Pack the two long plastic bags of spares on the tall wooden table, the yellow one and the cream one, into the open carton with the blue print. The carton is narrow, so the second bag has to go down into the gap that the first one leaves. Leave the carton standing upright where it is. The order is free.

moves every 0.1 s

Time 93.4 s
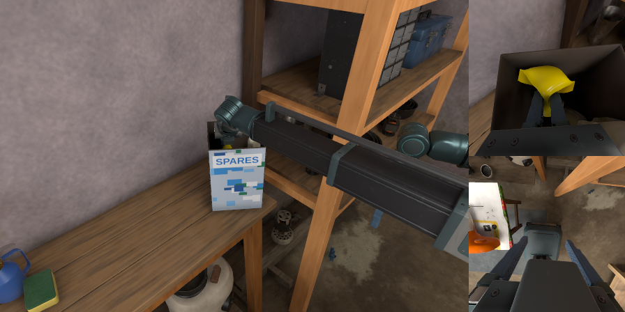C535 R599653395500600500572500570080e621590383 L494640467494580559600500510009e514590410

L500509499494500500540
L500505498497500500540
L500503498498500500540
L500503498499500500534
L500502499
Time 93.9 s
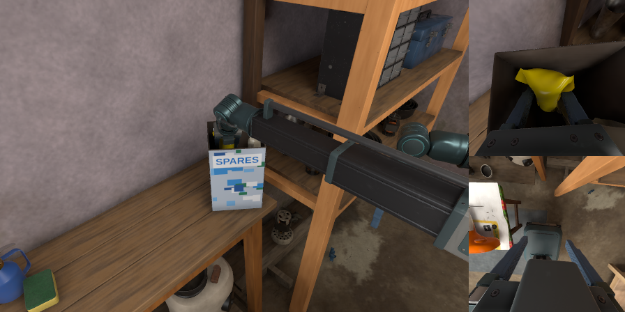C535 R599653395500600500572500570080e621590383 L494642467495583555600500510050e513590412

hold
hold
L500501498500500500508
hold
L500501499
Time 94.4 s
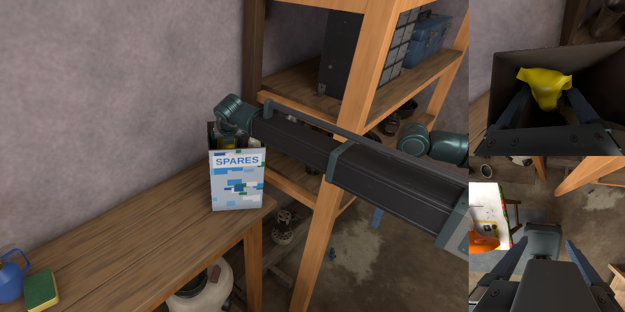C535 R599653395500600500572500570080e621590383 L494642467495584555600500510070e513590413

hold
hold
hold
hold
hold
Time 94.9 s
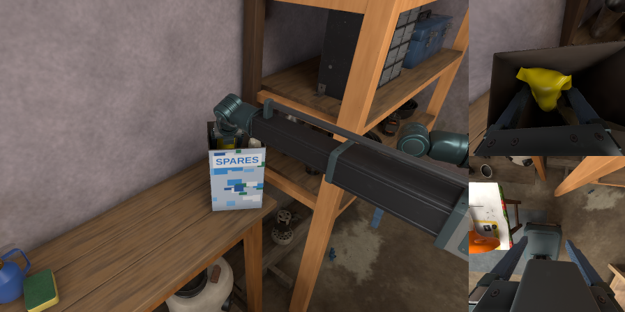C535 R599653395500600500572500570080e621590383 L494642467495584555600500510070e513590413

L501501499
hold
hold
hold
hold
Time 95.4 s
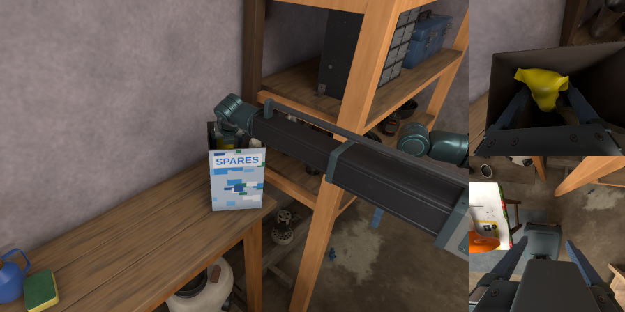C535 R599653395500600500572500570080e621590383 L494642467495584555600500510070e513590413

hold
R500498499 L500499499
R500493499e505493504 L500494499e505493505
R500487498e505487504 L500488499e505487505
R500481498e505482504 L500482498e505482505
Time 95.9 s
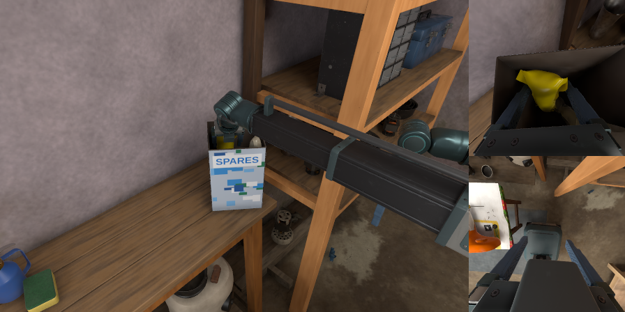C535 R599650395500600500572500570080e621588383 L494640467495584555600500510070e513588413

R500476498e505478504 L500477498e505478503
R500471499e505477504 L500472498e506477501
R500469499e505477504 L500471499e506477501
R500471499e505477504 L500473499e506477503
R499470498e505477504 L500474499e505477504
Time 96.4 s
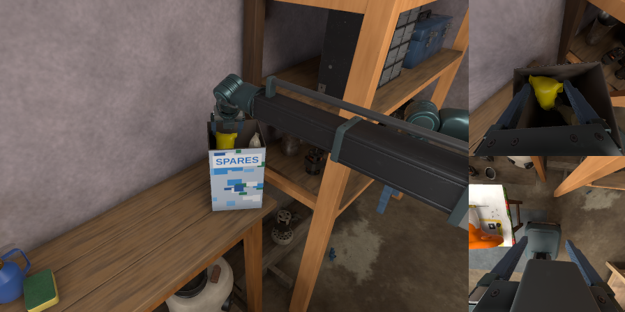C535 R600638395500600500572500570080e621576383 L494627467495583556600500510070e513576412

R499471498e505477504 L500474498e505477505
R500471498e505477504 L500475498e505477505
R500470499e505477504 L500474498e505477505
R500470499e505477504 L500473499e506477505
R500470499e505477504 L500473499e506477505
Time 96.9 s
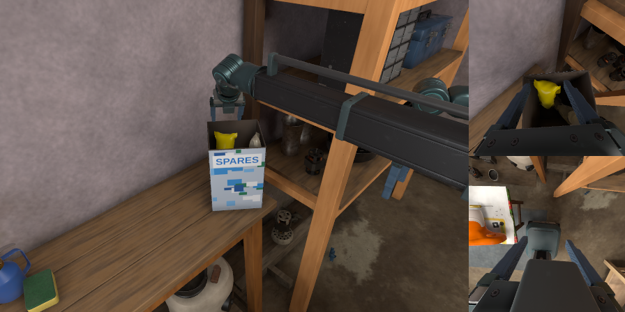C535 R599626395500600500572500570080e621563383 L494614467495582556600500510070e513563412

R500471498e505477504 L500474499e505477505
R500471498e505477504 L500475498e505477506
R500471498e505477504 L500475498e506477505
R500472498e505477504 L500476498e505477506
R500477498e505477505 L500480499e505477509
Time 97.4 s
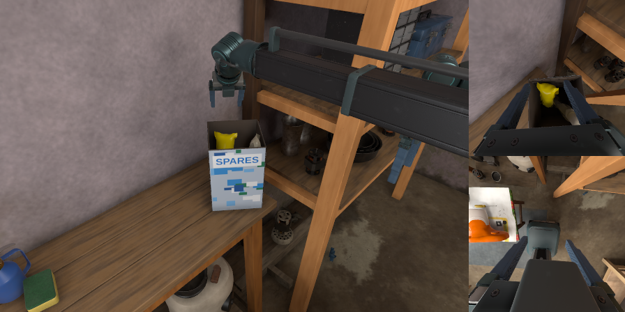C535 R599614395500600500572500570080e621551383 L494603467495583556600500510070e513551412

R500484499e505484505 L500487499e505484509
R500493499e505493505 L499495499e505493507
hold
hold
L500501498
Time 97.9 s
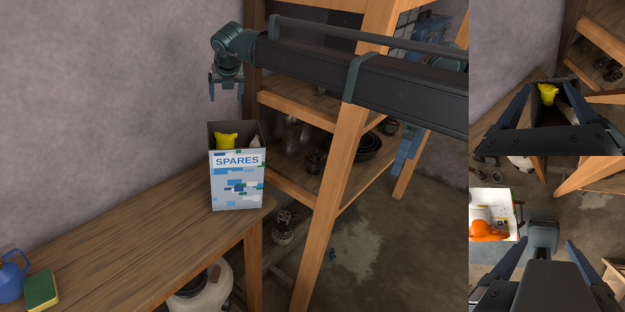C535 R600609395500600500572500570080e621546383 L494598467495584555600500510070e513546413

hold
hold
hold
hold
hold
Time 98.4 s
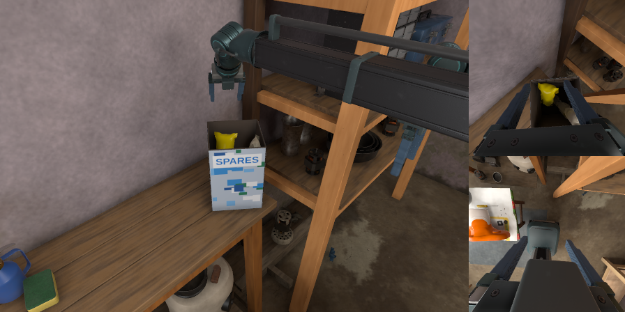C535 R600609395500600500572500570080e621546383 L494598467495584555600500510070e513546413

hold
hold
hold
hold
hold
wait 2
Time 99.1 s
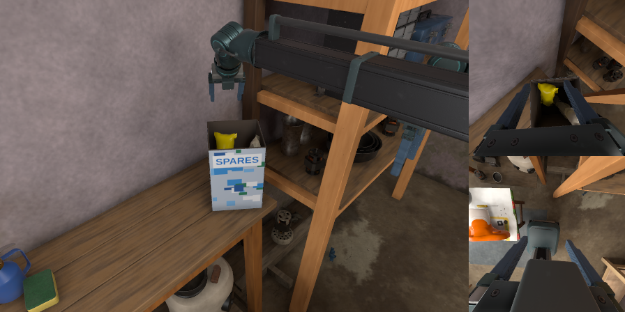C535 R600609395500600500572500570080e621546383 L494598467495584555600500510070e513546413

hold
hold
hold
hold
hold
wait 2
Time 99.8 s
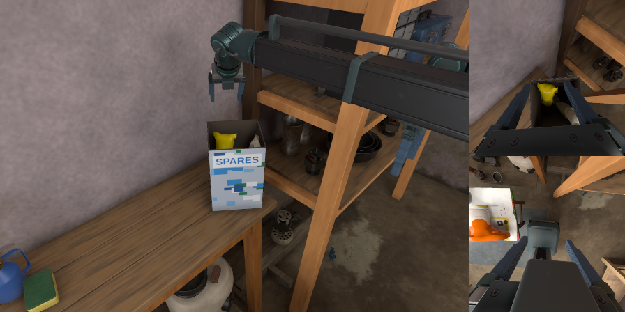C535 R600609395500600500572500570080e621546383 L494598467495584555600500510070e513546413

hold
hold
hold
hold
hold
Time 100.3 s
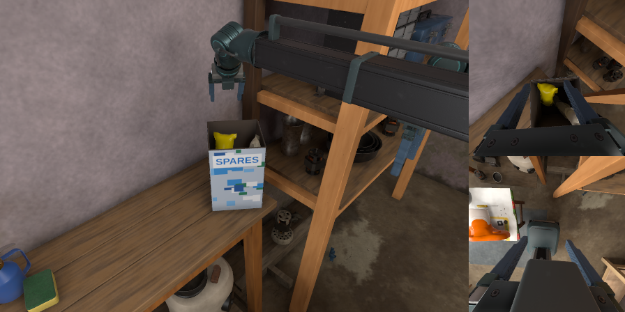C535 R600609395500600500572500570080e621546383 L494598467495584555600500510070e513546413

hold
hold
hold
hold
hold
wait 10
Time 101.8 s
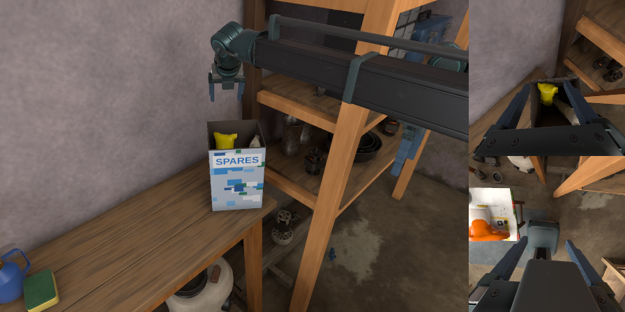C535 R600609395500600500572500570080e621546383 L494598467495584555600500510070e513546413

hold
hold
hold
hold
hold
hold
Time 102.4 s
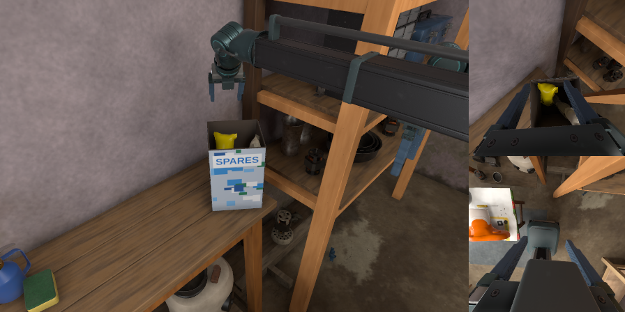C535 R600609395500600500572500570080e621546383 L494598467495584555600500510070e513546413

hold
hold
hold
hold
hold
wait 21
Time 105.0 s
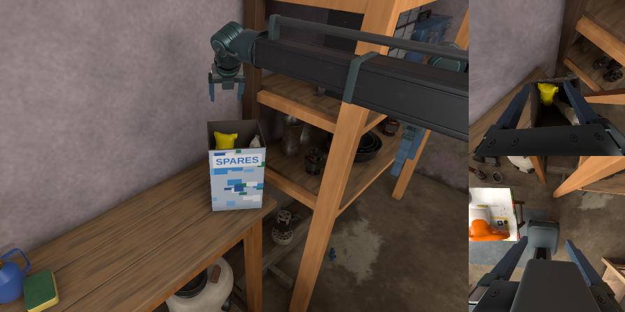C535 R600609395500600500572500570080e621546383 L494598467495584555600500510070e513546413

hold
hold
hold
hold
hold
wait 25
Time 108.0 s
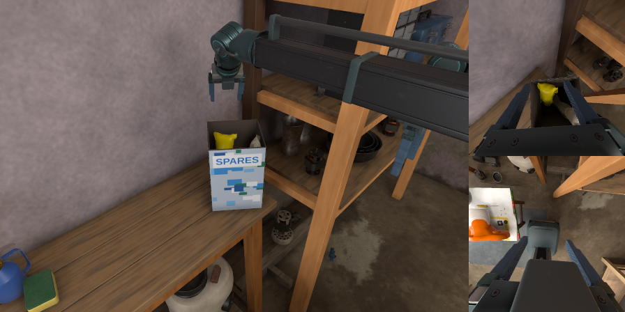C535 R600609395500600500572500570080e621546383 L494598467495584555600500510070e513546413

hold
hold
hold
hold
hold
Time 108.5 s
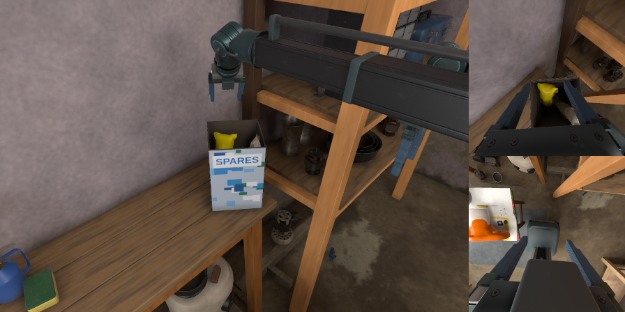C535 R600609395500600500572500570080e621546383 L494598467495584555600500510070e513546413

hold
hold
hold
hold
hold
hold
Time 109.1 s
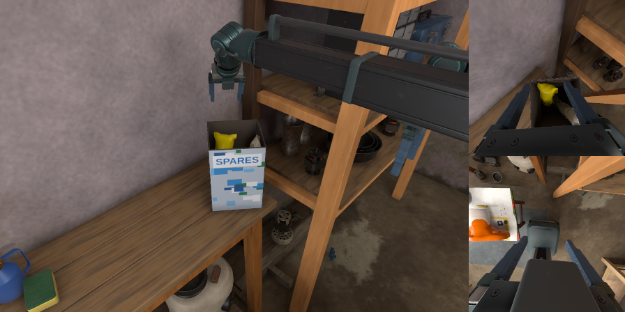C535 R600609395500600500572500570080e621546383 L494598467495584555600500510070e513546413

hold
hold
hold
hold
hold
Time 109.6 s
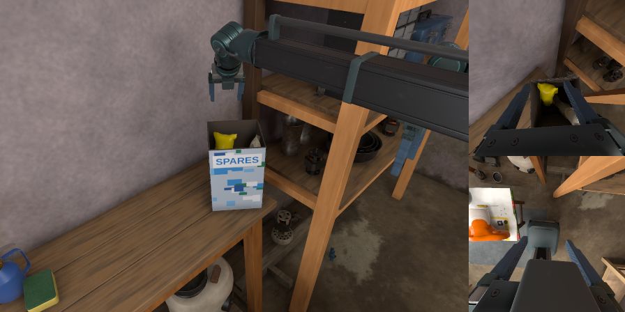C535 R600609395500600500572500570080e621546383 L494598467495584555600500510070e513546413

hold
hold
hold
hold
hold
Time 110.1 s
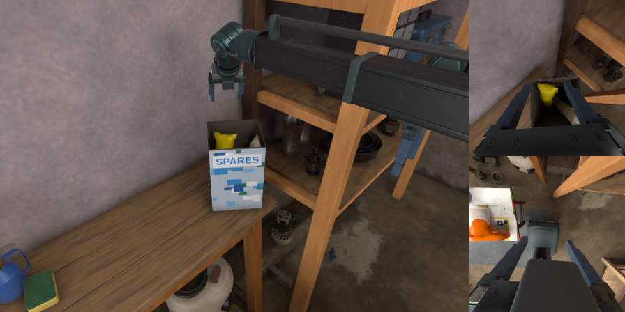C535 R600609395500600500572500570080e621546383 L494598467495584555600500510070e513546413

hold
hold
hold
hold
hold
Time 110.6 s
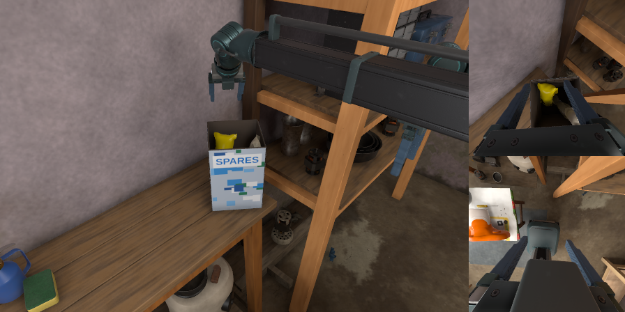C535 R600609395500600500572500570080e621546383 L494598467495584555600500510070e513546413

hold
hold
hold
hold
hold
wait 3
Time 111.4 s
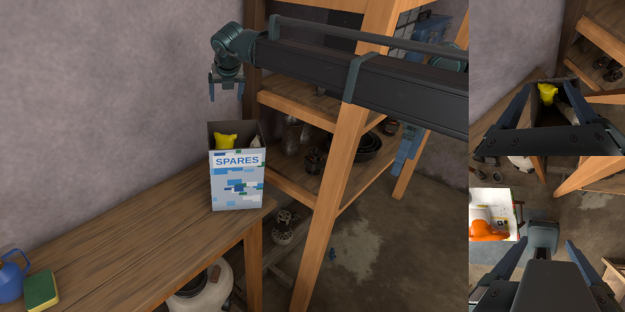C535 R600609395500600500572500570080e621546383 L494598467495584555600500510070e513546413

hold
hold
hold
hold
hold
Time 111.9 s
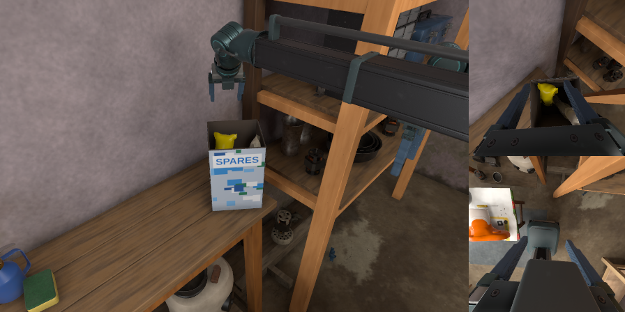C535 R600609395500600500572500570080e621546383 L494598467495584555600500510070e513546413

done
